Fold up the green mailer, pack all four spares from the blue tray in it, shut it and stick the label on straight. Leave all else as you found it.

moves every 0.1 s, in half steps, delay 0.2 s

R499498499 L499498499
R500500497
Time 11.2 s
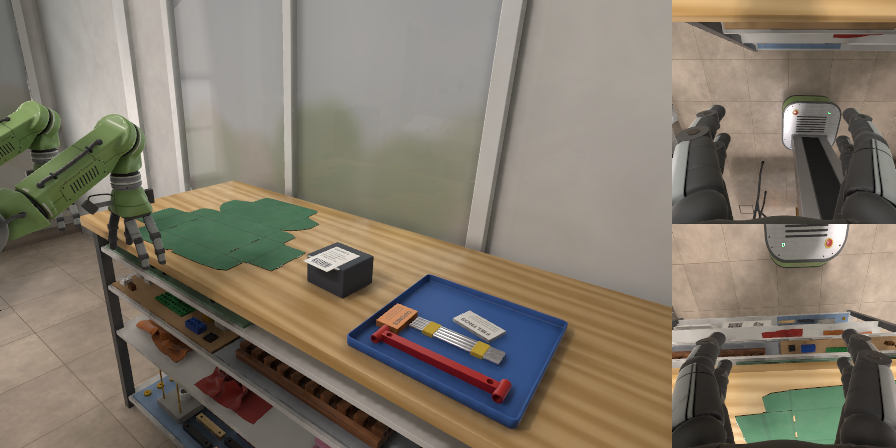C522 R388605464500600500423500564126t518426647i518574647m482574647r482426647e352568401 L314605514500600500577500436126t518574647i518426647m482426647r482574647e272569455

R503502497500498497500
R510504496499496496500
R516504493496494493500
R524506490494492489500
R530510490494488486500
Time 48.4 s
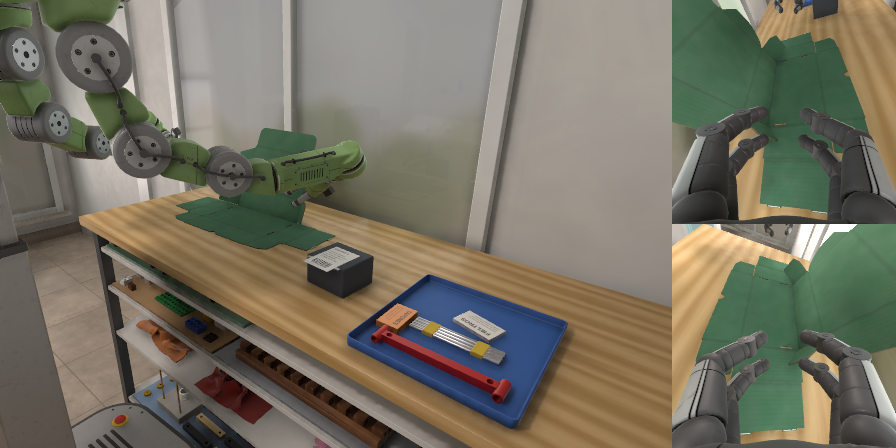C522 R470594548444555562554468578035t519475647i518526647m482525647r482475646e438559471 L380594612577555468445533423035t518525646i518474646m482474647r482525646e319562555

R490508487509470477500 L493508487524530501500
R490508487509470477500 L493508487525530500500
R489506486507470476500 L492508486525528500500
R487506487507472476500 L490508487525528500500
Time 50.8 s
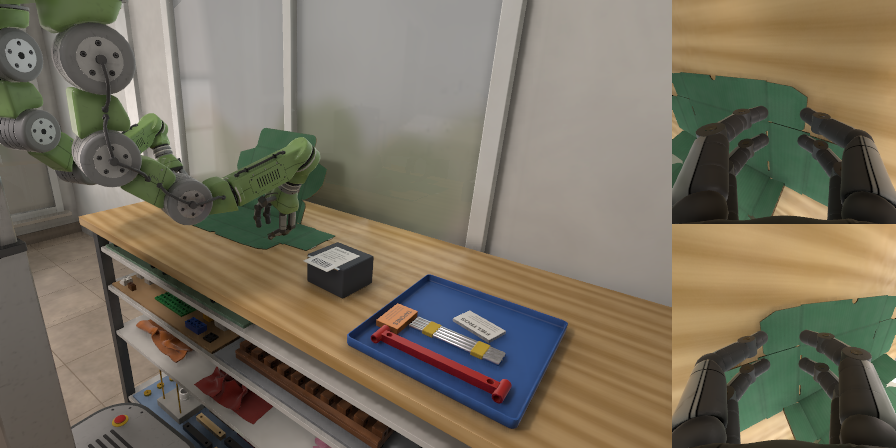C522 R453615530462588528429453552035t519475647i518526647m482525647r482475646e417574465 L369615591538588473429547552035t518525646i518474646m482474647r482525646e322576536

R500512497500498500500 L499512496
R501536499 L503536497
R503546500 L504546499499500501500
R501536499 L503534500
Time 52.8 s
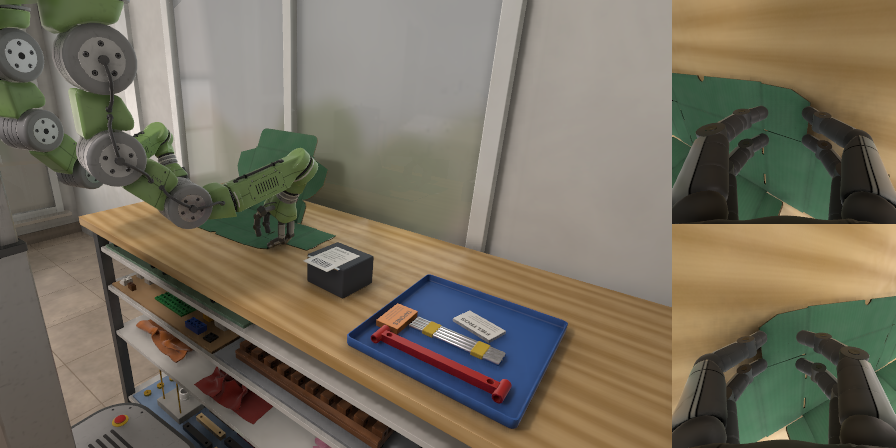C522 R451621532463589527428454553029t518475646i518520645m482519645r482472646e416576466 L372621590537589473428546552038t519528647i518474646m482474647r482531648e323578535

R476460516t500501500i500504501m500504501r500503499 L521462482t500495498i500506498m500507498r500489497
R469464520t500499500i500505501m500505501r500502500 L528464477t500494499i500509498m500509498r500486497
R480478511i500504501m500504501r500502500 L518478484
R506504494i500503501m500504501r500504500 L496504501t500503501i500495501m500495501r500492499
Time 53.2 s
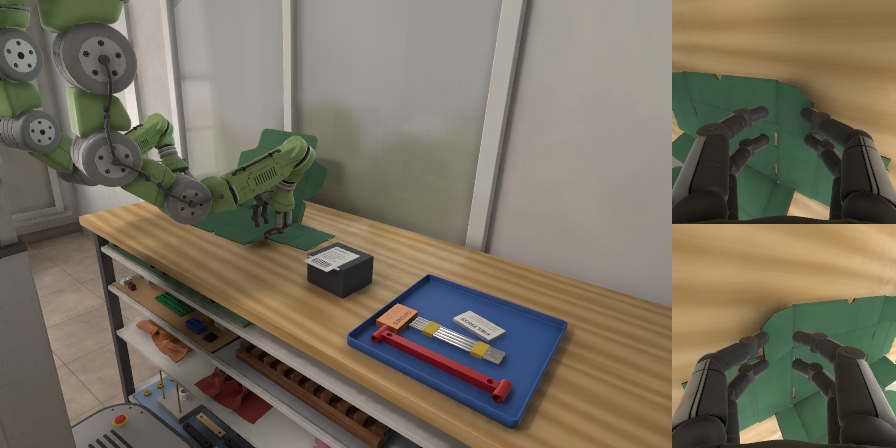C522 R448613534463589527428454552027t519476646i518519645m482518645r482473646e415572467 L375613588537589473428545552030t519523646i518477645m482478646r482534647e324575535

R525522480i500502501 L475524517i500493502m500493502r500495500
R534522475t500499501i500504501m500504501r500502501 L466524523r500497501
R530516476507502504500 L467518518499498493500r500499501
R517516480516504510500 L477516508496494482500r500501500
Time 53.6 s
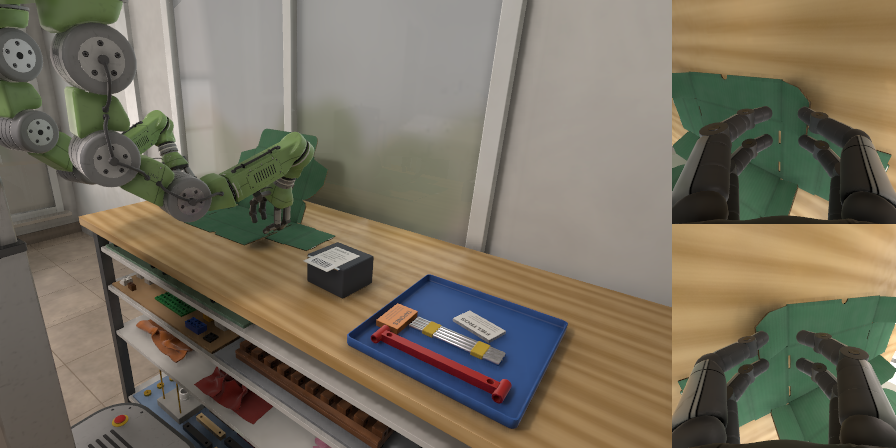C522 R450614533462588527429453552031t518476646i518522646m482523646r482475646e417573466 L373614589537589472428546552033t519524646i518476646m482476646r482525646e323575536

R507516487521506513500 L484516501494492475500
R504518490524508516500 L487516501494492472500r500501500
R504518490524508516500 L490520501494492472500
R504520490524508516500 L490520501493492473500
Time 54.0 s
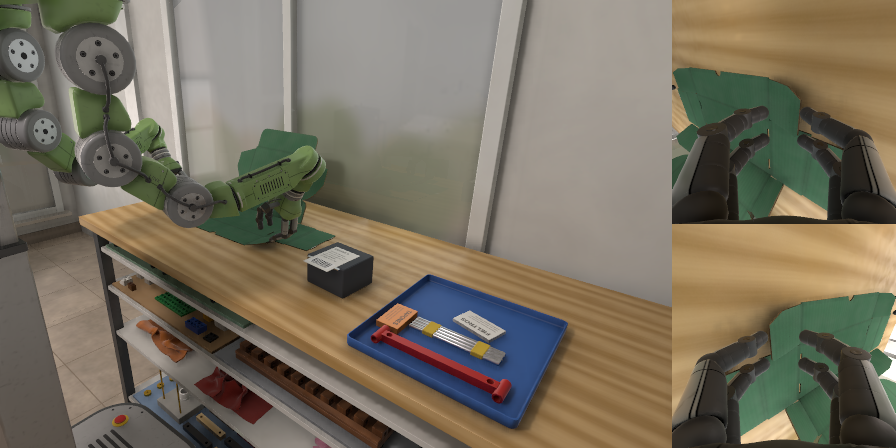C522 R454617530457582538434442548035t518475647i518525647m482525647r482474647e417576462 L369617591550582471433557548034t519525646i518475647m482475647r482525646e319578535

R499516496520506511500 L497514497493494479500
R484506507 L513506487497498489500
R475500514 L523502480
R472498517 L525498477
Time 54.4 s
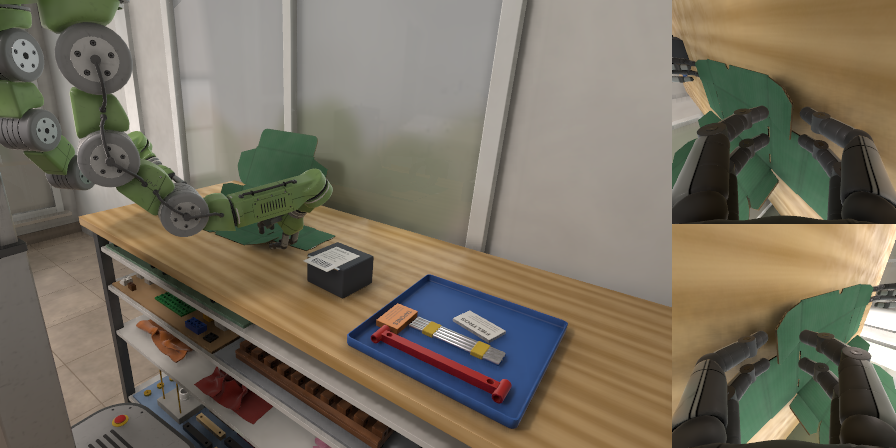C522 R454621529452570552442430541035t518475647i518525647m482525647r482474647e416578459 L368620591564570470442570541034t519525646i518475647m482475647r482526647e316580534

R479500513 L520498483
R490498507r500500499
R496498501 L503498497
hold
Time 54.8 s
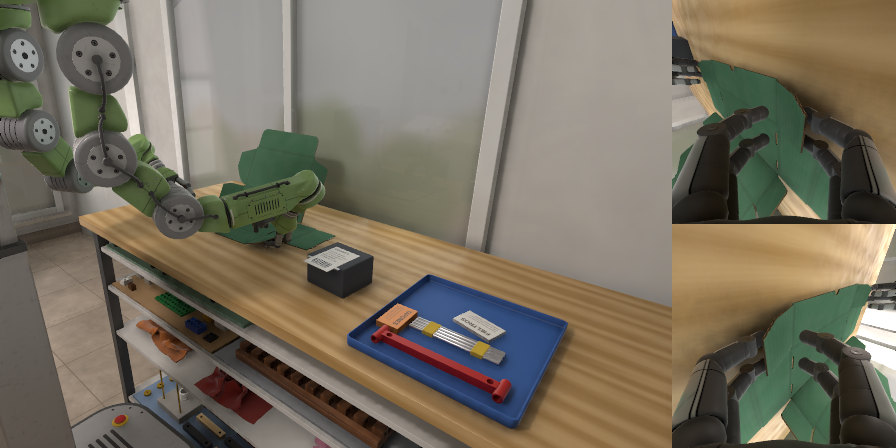C522 R449621532452570552442430541035t518475647i518525647m482525647r482474647e414579459 L373621588564570470442570542034t519525646i518475647m482475647r482526647e317581531

hold
hold
R497500497504508499500t500503500i500497500m500497500r500502500 L497500497503492497500t500498500i500503500m500503500r500497500
R497502497507514496500t500506500i500495500m500495500r500504500 L499500496507486493500t500496500i500505500m500505500r500495500
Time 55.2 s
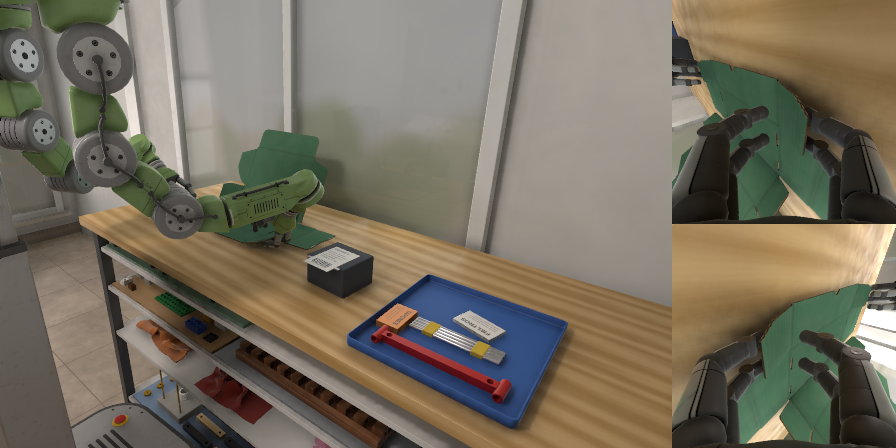C522 R449621533452570552442430541035t518475647i518525647m482525647r482474646e414579459 L373621588564570470443570542034t519525646i518475647m482475647r482526647e317581531

R496502496508518494500i500495500m500495500r500504500 L499502493510484493500t500496500i500505500m500505500r500495500
R494500497510518493500t500506500i500495500m500495500r500504500 L500500494510482493500t500496500i500505500m500505500r500495500
R494502497511518494500t500506500i500495500m500495500r500504500 L500502494508482494500t500496500i500505500m500505500r500494500
R496502499508516494500t500506500i500495500m500495500r500504500 L500502494507482493500t500496500i500505500m500505500r500494500
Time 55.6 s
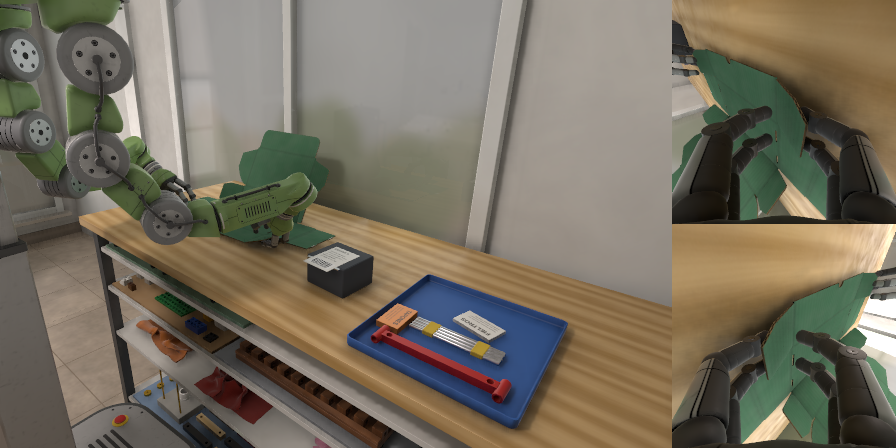C522 R449621533461569561445429544023t518481647i518520647m482520647r482478646e407582454 L374621587570569482441571539025t519521646i518480647m482480647r482521647e315584523

R496502499508516494500t500506500i500495500m500495500r500504500 L500502494509482492500t500496501i500505500m500505500r500494500
R496502499508516494500t500506500i500495500m500495500r500504500 L499502496508484494500t500496501i500505500m500505500r500494500
R497502497506512497500t500505500i500495500m500495500r500504500 L497502497503488497500t500495500i500505500m500505500r500494500
R500502497501508501500t500506500i500495500m500495500r500504500 L499502499t500494500i500505500m500505500r500494500
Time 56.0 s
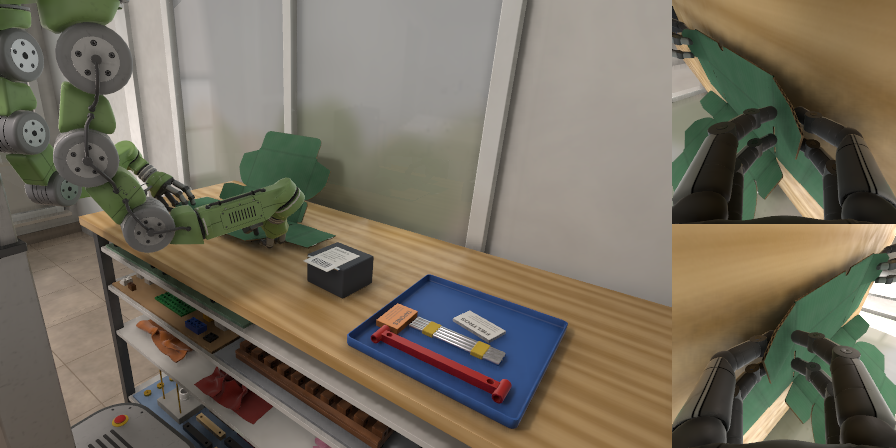C522 R448622533471566569447429546010t518489647i518514647m482514647r482483646e400584450 L374622587575566494440571536014t519516647i518486647m482486647r482515647e313586515

R501504496499504504500t500505500i500495500m500495500r500504500 L497506500496496501500t500494500i500505500m500506500r500498500
R503504497496502504500t500502500i500494500m500494500r500505500 L497506500494496503500t500494500i500501500m500506500r500499499
R503504497496502504500t500500499i500499499m500494500r500505500 L497504500t500494500i500500499m500506500r500500499
R503504497496504504500r500505500 L497502500496498501500t500494497i500511495m500508496r500488495
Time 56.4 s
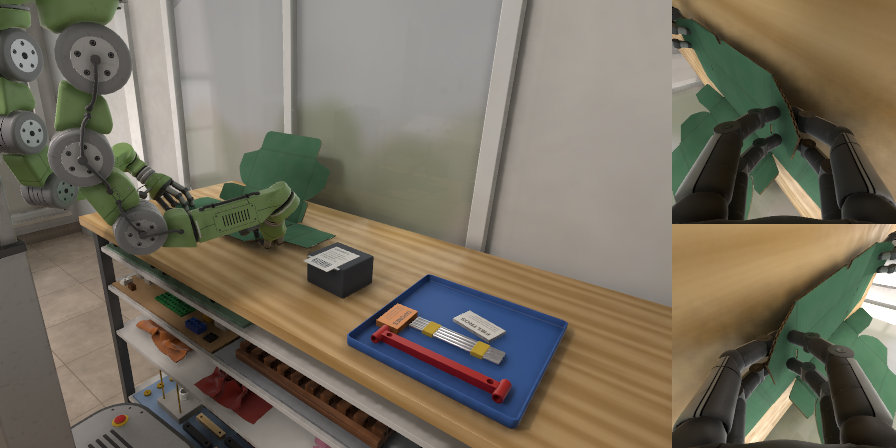C522 R448622532473566570450428548002t519493648i518511648m482509647r482486646e399584449 L373622587575566496438572532005t519509647i518488648m482491647r482512648e313586514

Rt500508497i500489496m500493497r500507498 L497500500t500486491i500526487m500521487r500474487
Rt500518492i500475488m500479488r500520490 Lt500478485i500536478m500533477r500464478
Rt500525485i500464478m500466476r500532479 Lt500477484i500536476m500534475r500464476
R500498497t500527483i500461474m500463473r500534477 Lt499478485i500535477r500466477
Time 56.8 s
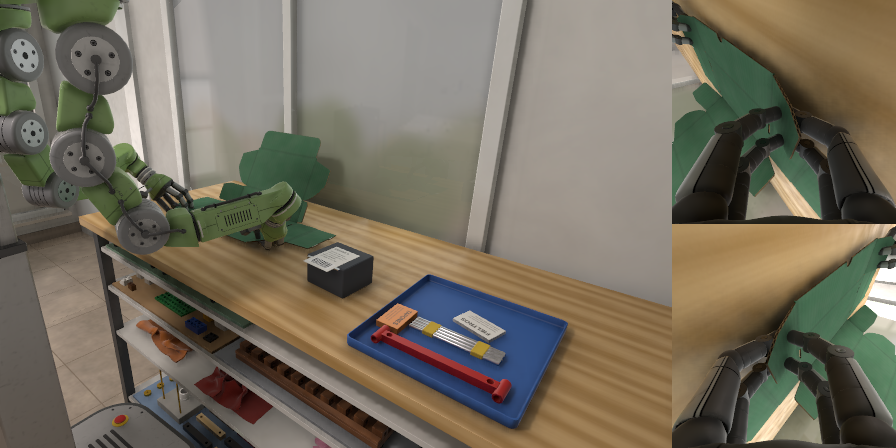C522 R449623532473567569453428551000t519495647i518510647m482506647r482490647e400584450 L373623587575567495437572529000t519505646i518491646m482494646r482508646e313586514

Rr500532478 Lt499478486
Ri500463475r500531479
Lt500478486r500467478
R503498497497500500500 L496496501500500503500
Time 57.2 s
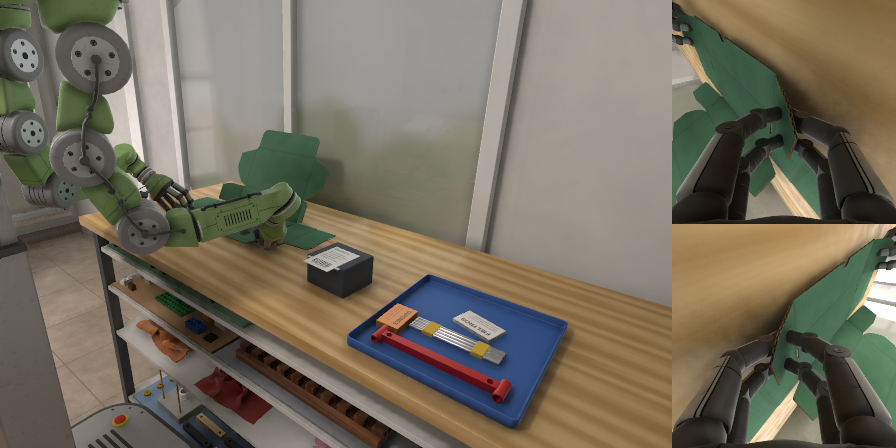C522 R448623533472566570453428550000t519495646i518509647m482506647r482492645e400584450 L374623587575566495438572529000t518505645i518491646m482494646r482507646e313586514

R506492500486502506500 L499492504490498513500
R507488504472504511500 L503488508479498521500
R508486509465504515500 L504486513473498527500
R508486509463504517500 L506486511472498528500
R510486507463504517500 L504486510472496528500
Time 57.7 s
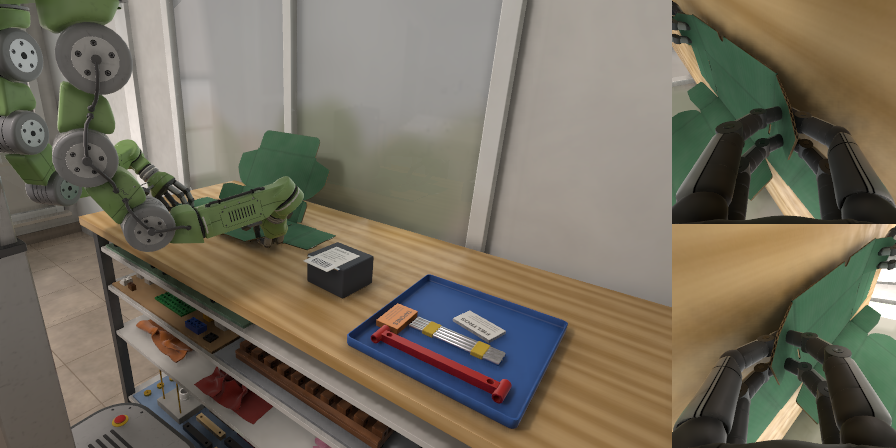C522 R449622533469571564456430557000t519495646i518508646m482506647r482492645e403582452 L374622587570571491432570523000t519505645i518492646m482494646r482507646e314585519

R508488506465504518500 L503488508472496528500
R508492503467508521500i500464476e548474543 L500490508469494525500i500533479m500534476e524474561
R508496500469510525500e547476538 L497494508466492520500e520474559
R508500500472510528500 L497498508465490515500e517472557
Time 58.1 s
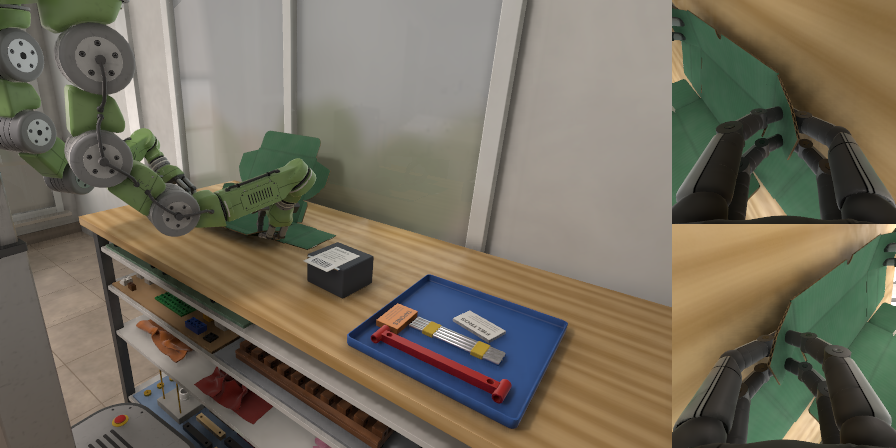C522 R450620535460579546466440573000t519495647i518508646m482506647r482492645e413577460 L375620589556579476420559509000t519506645i518492646m482493646r482507646e319580530

R508500500474512528500 L497498508463490514500
R508502497474512528500i500465477m500463473r500530480 L496500507463488514500
R507502496473512530500 L493500507465488515500
R507502496474512528500 L494498508466488514500
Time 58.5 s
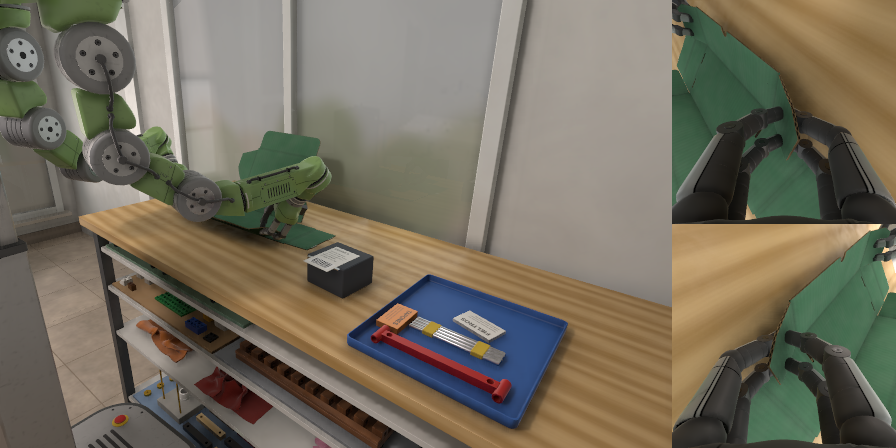C522 R451619536444576534485450585000t518494647i518508646m482507647r482493645e425570469 L376620590549576457414549488000t519506646i518493645m482493646r482506646e323572544

R510502496473514527500 L494498508465488513500
R510502496474516525500 L494498508465484513500
R508502497477520525500 L494498508467480513500m500536475r500468479
R508500497479522524500 L494498508470478513500
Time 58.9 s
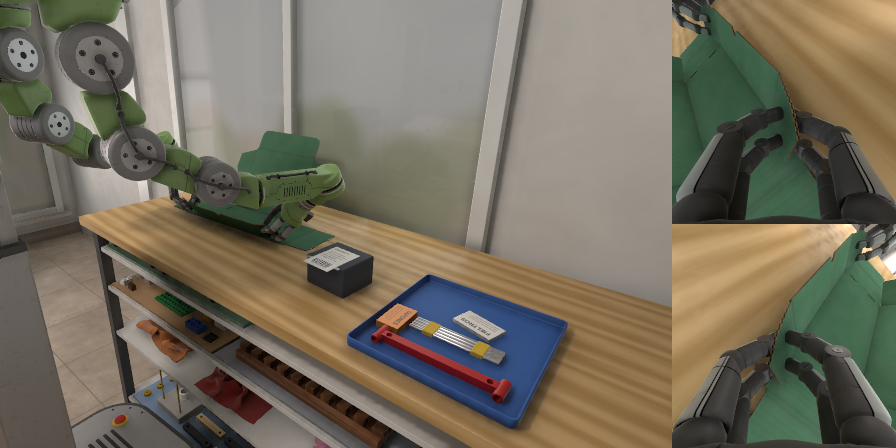C522 R452619536431567528502463593000t519495647i518508646m482507647r482493645e434563475 L376620591547567443412536469000t519506645i518493646m482493646r482506646e325565555

R510500496477524523500m500462472 L496496507472476511500
R510500496477524523500 L496496507472476511500
R508500497479524524500 L496498510470476510500
R508500497477524523500 L496498510472476511500
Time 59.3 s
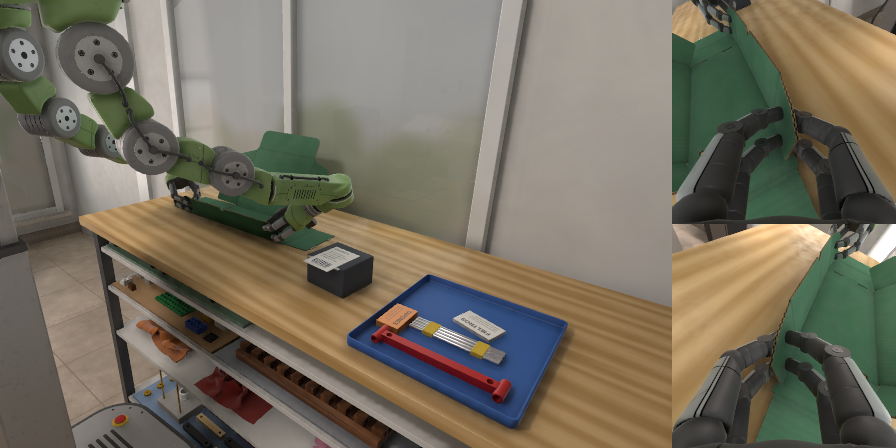C522 R453620536424557531522478595000t519495647i518508646m482506647r482493645e440559477 L376620592552557437416521449000t519506645i518493645m482493646r482506646e325560561

R508500497477526520500e520494500 L494496508472474514500
R508500497477526517500e508504494 L494496506476472516500
R507498496476528516500e501506490 L494496506477472517500e490508496
R507498496475528514500e500502494 L494494506479472518500e489510491
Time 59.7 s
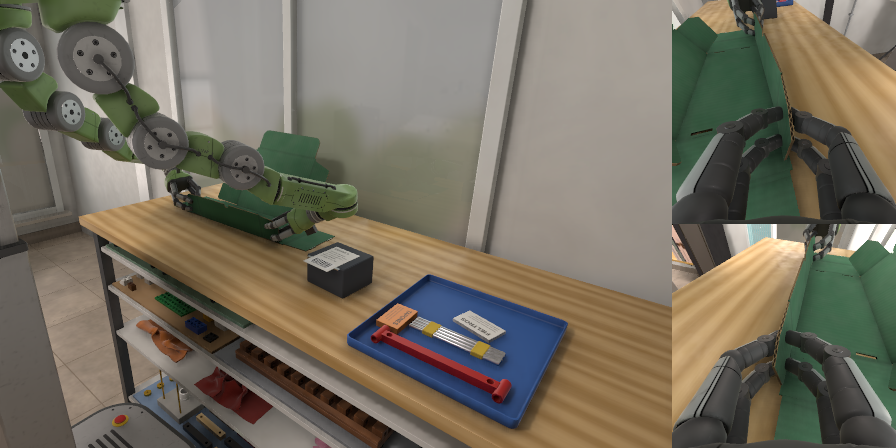C522 R453620537421549536539495592000t519495647i518508646m482506647r482493645e443557477 L377620593558549435424505435000t519506645i518493646m482493646r482506645e325557565

R507498496475528514500 L496494507479472518500m500536474
R508498497475528511500 L496494507480472520500
R508498497470528510500 L497496506480472523500
R507496496469526508500 L497494506482474524500
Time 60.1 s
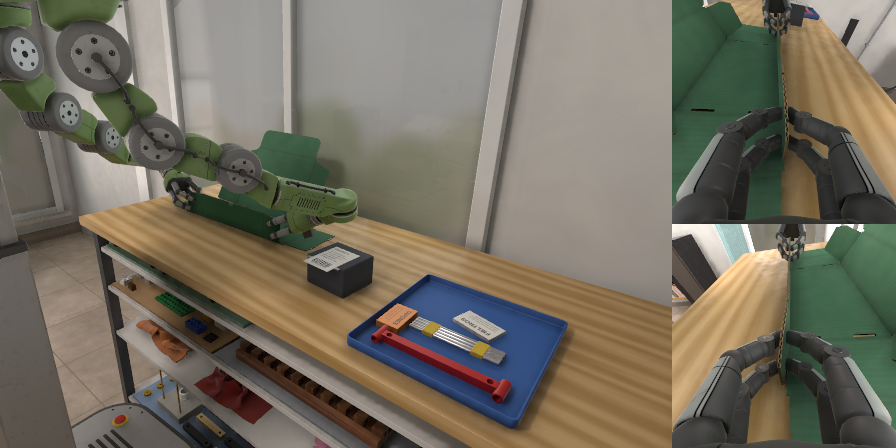C522 R454619538423546544555514582000t519495646i518508646m482506647r482493645e442558475 L377620594565546440439485422000t519505645i518493646m482493646r482505645e323560562

R507496496469524508500i500465477m500462471r500528482 L496494507483476525500
R507498499469524508500 L496494507482476527500m500537473r500470480
R507498499467524507500 L497494508483476528500
R506498497465520507500e492496500 L499494507484478530500e500498497
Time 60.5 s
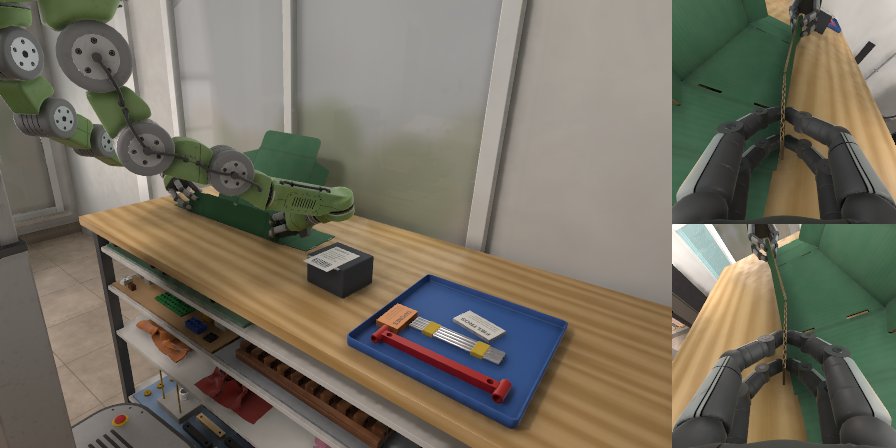C522 R455619539428550548568536564000t519496646i518508647m482506647r482494645e438559472 L378620595568550446460463416000t519505645i518493646m482493646r482505645e322562557

R506498497463518506500 L497496506484482530500
R507498499463518506500 L497496506483482531500
R507498499462516504500 L499496507483484534500
R508500500460514506500t499525484m500461469r500527483e513486521 L497496508483486534500
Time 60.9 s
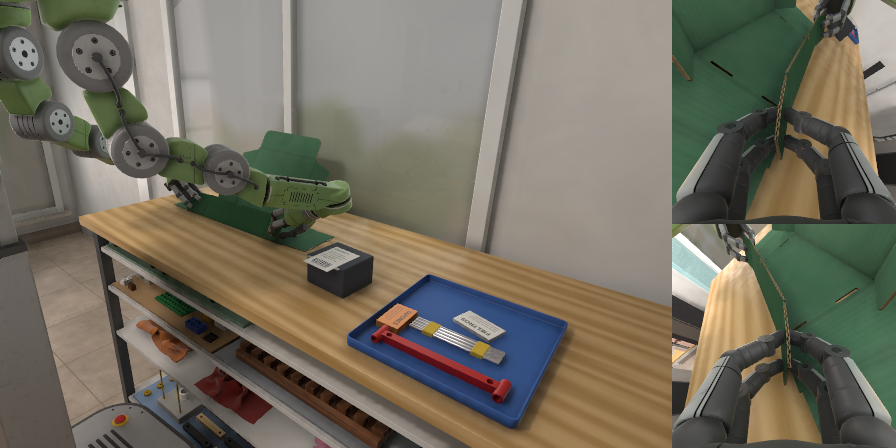C522 R455619540432557546573553543000t519496646i518508647m482506647r482494644e436558473 L379620596564557449482447417000t519505645i518492646m482493646r482505645e323561556

R508500500462510507500 L499498510482490532500t500479488m500538472e520464531
R510502499465508507500e524484530 L497500508482492530500e521458541
R510504496472504506500m500462471r500526484 L497500508486496523500
R507504490494498500500i500467478m500461470 L492500503499502504500m500538470r500471481
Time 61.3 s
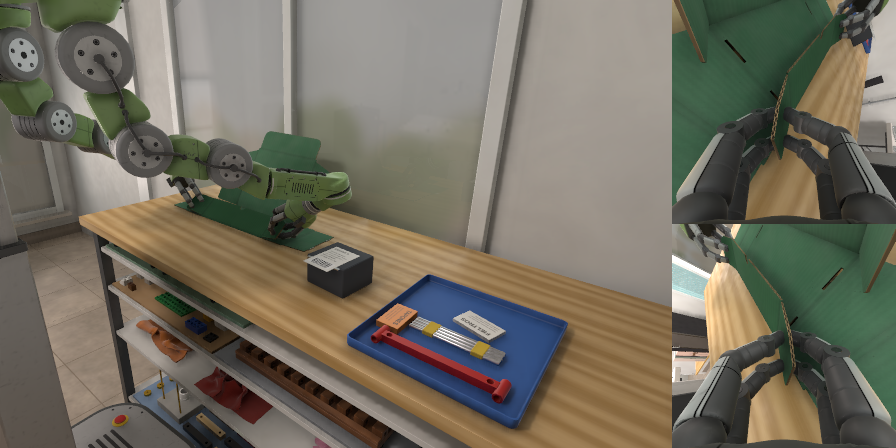C522 R456620541432563538573564524000t518495646i518507647m482506647r482494644e438555476 L380620596556563446500435424000t519505644i518492646m482493646r482505645e326557559

R506500486518492496500e496516484 L487496501511508483500
R501500482530490493500e489528475 L483496497518510473500
R500498480533490493500e489524475 L482494496518510470500
R500496483533488490500e492518477 L483492494520512472500
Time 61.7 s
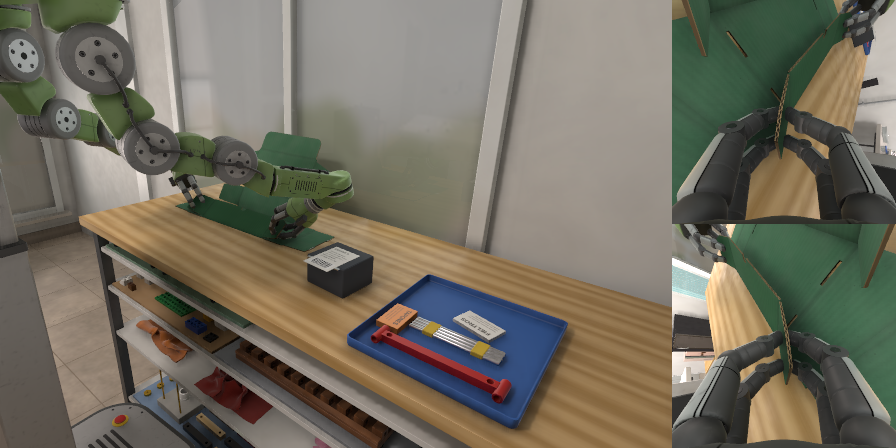C522 R456620541431562537572564526000t518494646i518507647m482506647r482494644e438558476 L380621597556562445498435424000t519505645i518493646m482493646r482505645e325557559

R500498483533486490500e493518482 L484494496523514472500
R500498486531486489500t500526485i500466477m500461469 L486496497523514472500
R501498487530488487500 L487498499523512475500
R503496489518492490500 L490494501516508484500
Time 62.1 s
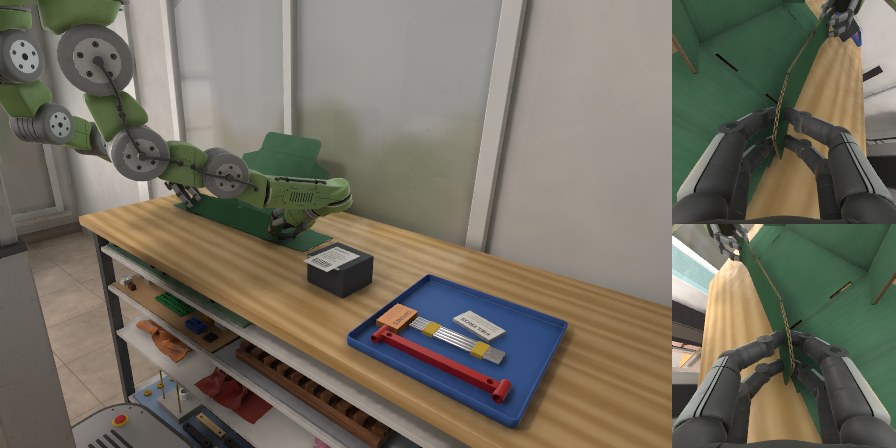C522 R455620539431556546572551547000t518495646i518507647m482506647r482494644e435562471 L378620595565556448478449417000t519505645i518493647m482493646r482505645e322562555

R503498492 Li500533477m500538470r500471482
hold
hold
hold
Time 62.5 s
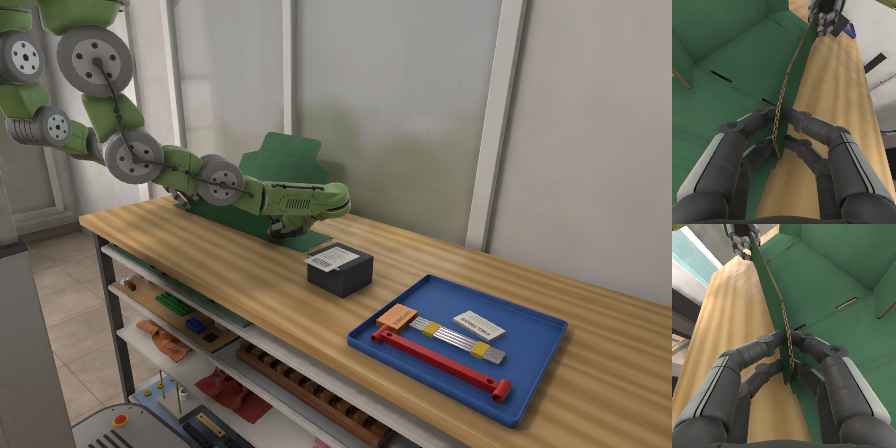C522 R455620539432554550572541556000t519495646i518507647m482506647r482494644e434564470 L378620595568554449469458415000t519505645i518493647m482493646r482505645e321563554

R503498492513494493500 L489496500511506489500
R501498487525488489500i500465476m500461468r500526485 L489496497521512479500
R500498486531484486500 L487496496526514475500
R500498486531484483500 L487496496526516475500
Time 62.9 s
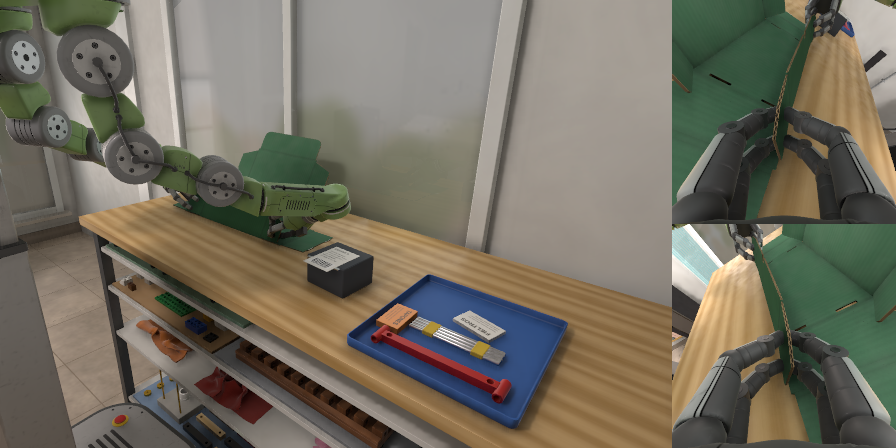C522 R454620539432552551572535560000t519495646i518507647m482506647r482494644e433564469 L378620594569552450465464414000t519505645i518492647m482493646r482505645e321564553

R501498487530484482500 L489496497527518476500
R500498489530482482500 L490496499528518477500
R501498490528480480500 L490496499530518479500
R501498490527480479500 L490496499528520480500t500480488i500534476m500539469r500472483
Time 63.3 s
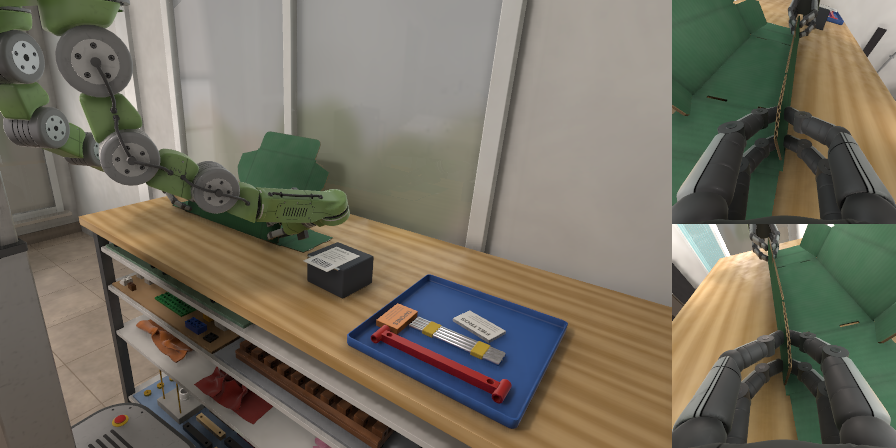C522 R454619537431548555567512573000t519495646i518507647m482506647r482493645e432567467 L377620593572548451450487414000t519505645i518492647m482493646r482505645e319567551

R501496490525480480500 L490496499528520480500
R501498490525480480500 L490496499528520480500
R501496493523476480500 L494496497527524484500
R501494496517472480500t500524486i500464475m500461468 L497492497525530489500
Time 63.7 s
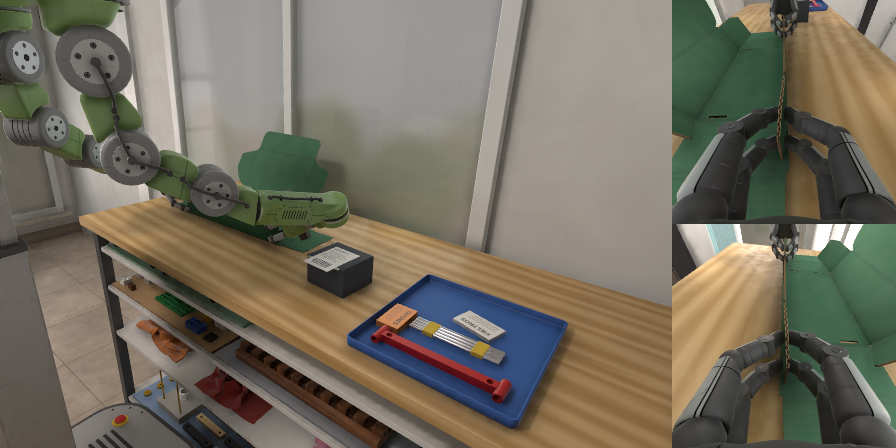C522 R453619536430546554554485583000t519495646i518508647m482506646r482493645e432569466 L376620592573547450438514423000t519505645i518492647m482494646r482506645e319568550

R500492497514468480500 L499490499523532492500
R497492497514468480500 L501492496521532493500
R493492499513468482500 L503490494521532493500
R492492500513466482500 L504490490521534493500
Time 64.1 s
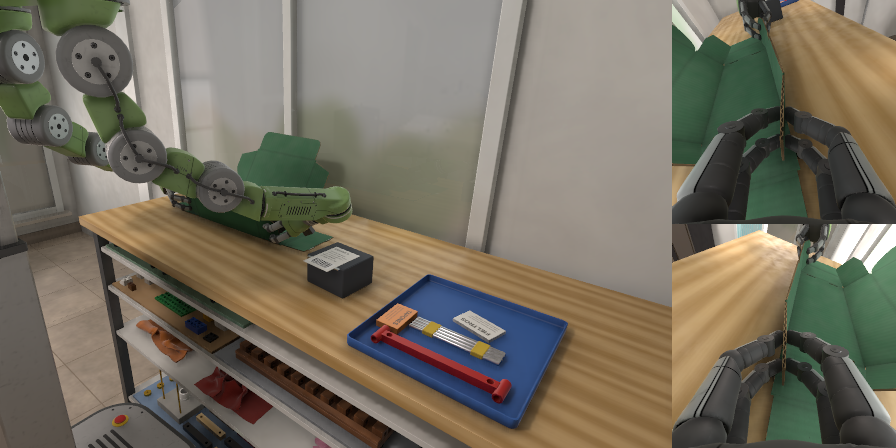C522 R452619536426549546536470589000t519495646i518507647m482505646r482493645e434567469 L376619591566550444426529439000t519505645i518493646m482494646r482506645e320567553

R487490501511466483500 L506490486520534494500
R483490503510466484500 L510490484518534493500
R482490504511464486500 L514490483517534494500
R479492507511464486500 L516490482517534494500m500536471
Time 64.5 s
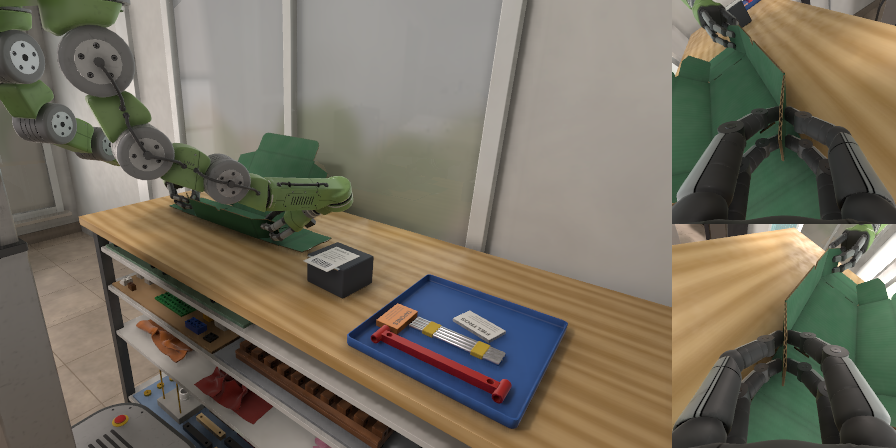C522 R451617535423555533510460591000t519495646i518507647m482505646r482493645e436564473 L377617590554556437416540463000t519505645i518493646m482494646r482506645e324563556

R477492508509466486500 L516492479514536497500e531472511
R476492507503466486500 L516492479513536501500e537462514
R476492507499464487500e497486523 L517490480513536504500e540458511
R475496508496464487500 L517494477513534507500
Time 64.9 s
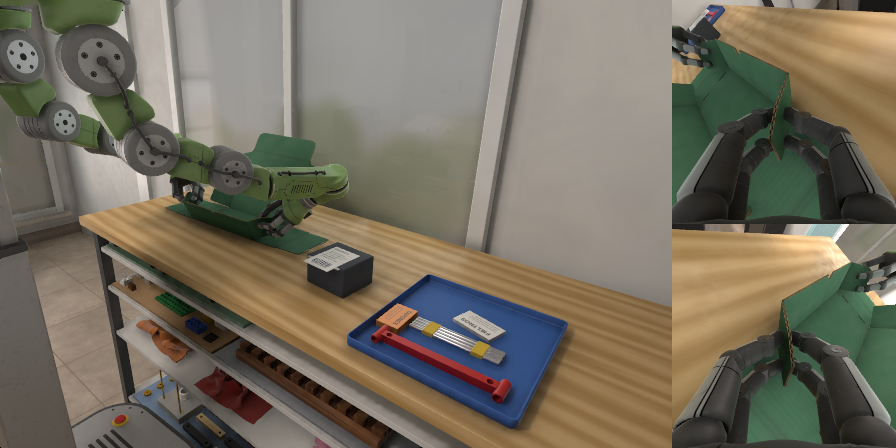C522 R448616536423562517482454587000t519495646i518507647m482505646r482493644e436560479 L379616587538562432411545491000t519505645i518492646m482493646r482506645e329559558

R475496508494466486500 L518494476511534509500
R475492508494466486500i500464474r500526486 L518492476510534507500t500481489i500535475
R472492508496466487500 L520492477510534507500
R472494508496468487500 L517494477510532507500
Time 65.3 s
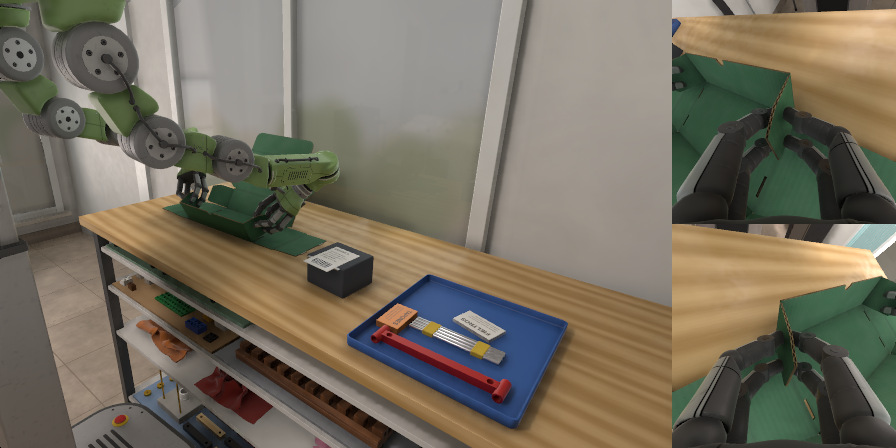C522 R444615537430571492452462579000t519495646i518507647m482505646r482493644e435554488 L381615583513571431410537521000t519505645i518492646m482493646r482506645e339552558

R479496504497480492500 L511496483504520504500
L507496487500508500500
hold
hold
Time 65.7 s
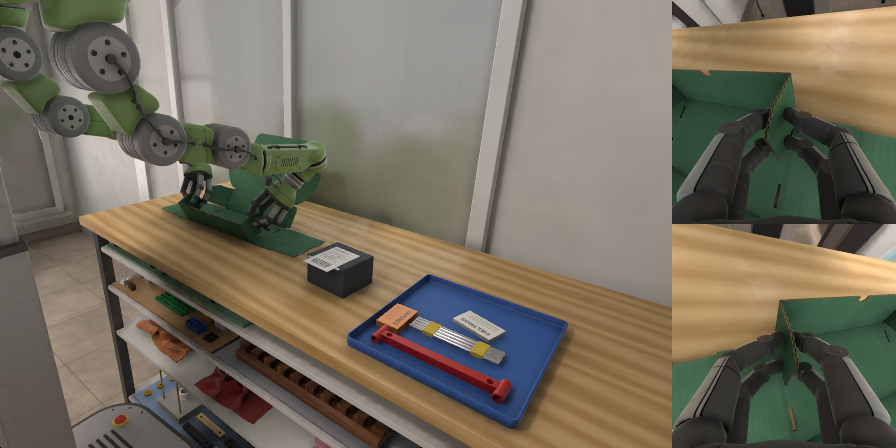C522 R442615538438575479437467571000t519495646i518507647m482506646r482493644e432550493 L383615581499575434413532537000t519505644i518492647m482493646r482507645e344549558

R499500496501516507500t500519490i500471482m500469478r500520491 L497500497493484496500t500486493i500528483m500531479r500477489
R503502492501528513500t500507497i500489495m500488494r500507497 L489502500489472494500t500495498i500510495m500512494r500492497
R504504487500534514500t500499500i500501500m500501500r500499500 L484502501487466493500t500501500i500499500m500499500r500501500
R506504486500534514500t500499500i500501500 L484502501487466493500i500499500
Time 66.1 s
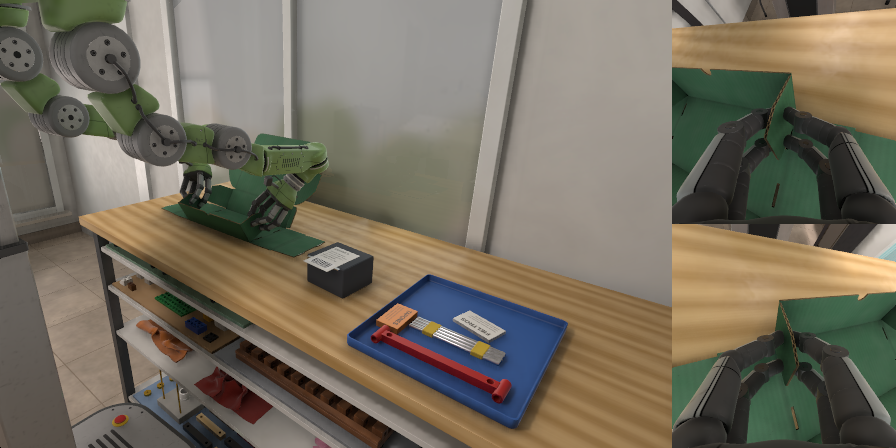C522 R442615537433573485444465575000t519494646i518508648m482506647r482493644e434550491 L382615581505573432410534529000t519506645i518492647m482492647r482506645e342550558

R509504486500534514500t500499499i500501499m500500499r500497500 L484502501486466494500t500501499i500499499m500499499r500503500
R510504484500534514500t500499499i500502499m500500499r500497500 L483504503487468496500t500501500i500498500m500499499r500503501
R510504484501532513500t500495500i500506499m500505499r500493501 L483504506487468496500t500505500i500493500m500495499r500507501
R510504484500532511500t500487500i500511500m500512499r500487502 L483502506487468496500t500514501i500488500m500488499r500513501
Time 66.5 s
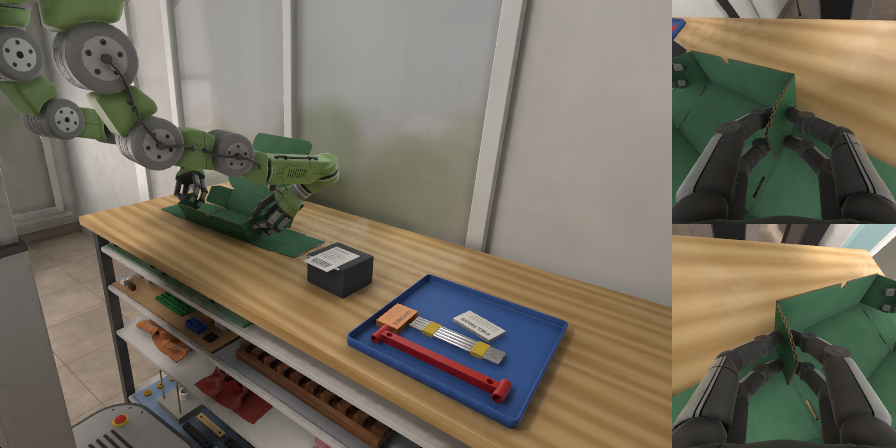C522 R444616535425567499464461585002t519492646i518509647m482509647r482491644e435552486 L380616582522567429408538507002t519508645i518490647m482489647r482508645e337552558

R510502484500532511500t500480500i500515500m500516500r500482502 L482502504487470496500t500522501i500484500m500484500r500517501
R511500486500528511500t500481500i500517500m500518500r500480501 L482502504490472496500t500523501i500482500m500482501r500520501
R516492487500518508500t500484500i500518499m500518500r500480500e506506489 L480492511494482497500t500517501i500482500m500483501r500519501e480494506
R523484489t500490500i500514499m500514500r500486500 L482482518t500508500m500488500
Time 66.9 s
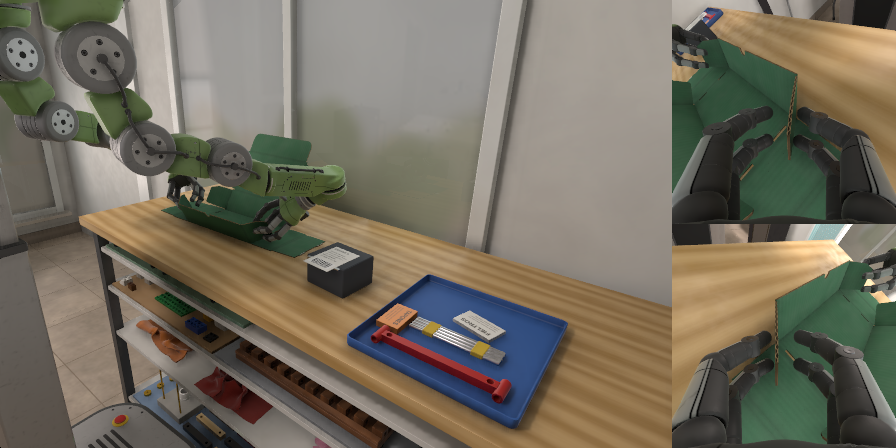C522 R447616533422559519491459591036t519472646i518524647m482524646r482473646e436556477 L376617584542559431411541481040t519530646i518474647m482474646r482525646e328555557

R528478489i500508500r500493500 L482476524
R527478487r500499500 L479480518
R524478482 L476478516500500500500
R520478477 L473478513
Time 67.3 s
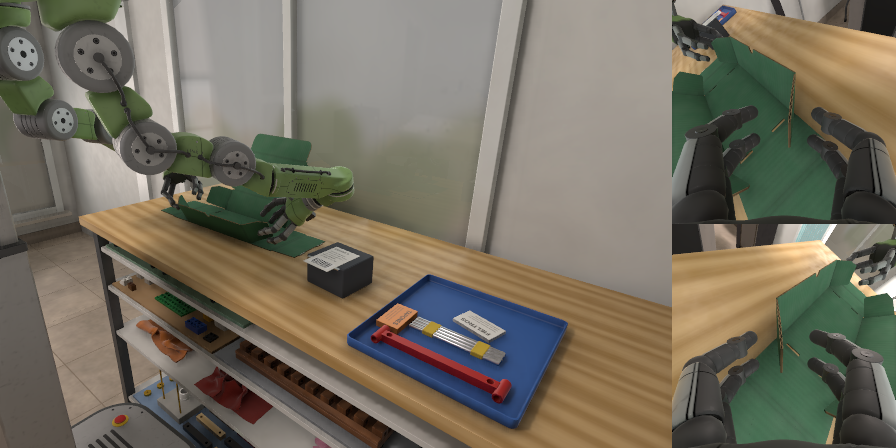C522 R452613531421558521495459591059t519463646i518537646m482537646r482461646e439555476 L373613588544558432411541478060t519538646i518462647m482463647r482538647e327552560

R520478475 L469480511e489494511
R518480476 L470482507
R510488484 L480488503
R501496493
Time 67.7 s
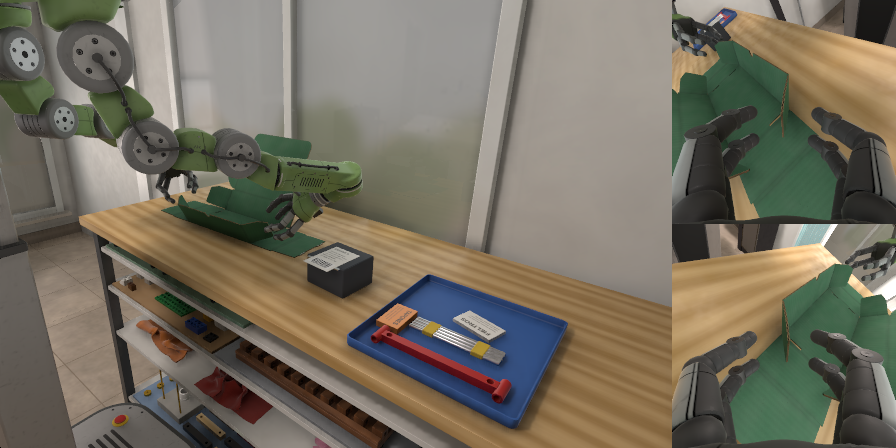C522 R456609527421558522495459591060t519462646i518538647m482538646r482461646e442550475 L368609591544558432412541478060t519538646i518462647m482462647r482538647e324548562

hold
hold
R506502500494510497500t500497500i500503500m500503500r500498500 L499502504499490507500t500503500i500497500m500497500r500503500
R513506504487520496500t500491500i500509500m500509500r500492500 L500506511500480514500t500508500i500492500m500491500r500508500
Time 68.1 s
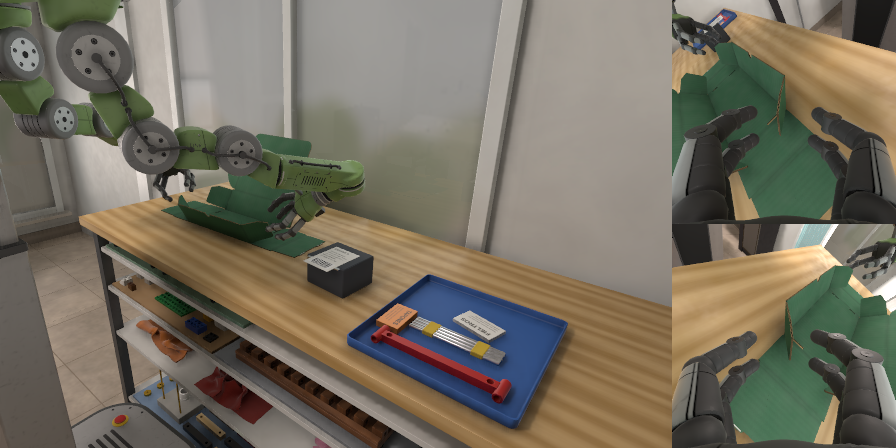C522 R457609525421558521494459591060t519462646i518538647m482538646r482461646e443549475 L366608592544558432412541478060t519538646i518462647m482462647r482538647e323548563

R514510506484524496500t500486500i500514500m500514500r500487500 L500510514500476517500t500513500i500487500m500486500r500513500
R514510506483524494500t500484500i500517500m500517500r500483500 L500510514500476517500t500516500i500483500m500483500r500517500
R516510507484524493500t500485500i500518500m500517500r500482500 L500510514499474516500t500515500i500482500m500483500r500518500
R514508509486524494500t500489500m500512500r500488500 L499508516499474516500t500512500
